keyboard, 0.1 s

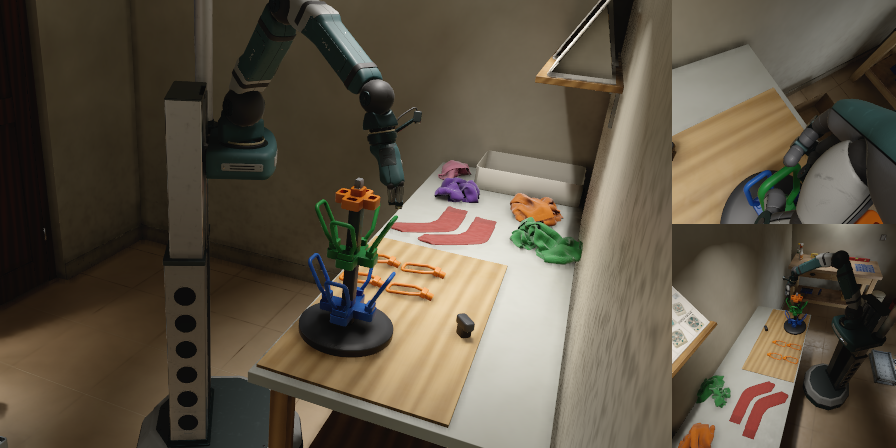R 176 499 1350, 22 89 40, 5 40 -92, 15, tips 17 26 107, 18 68 108, 6 44 74. Base. Camera 1727, 3 39 92, 100 -7 0

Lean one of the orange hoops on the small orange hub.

> d8 f8 w21 k1 q3
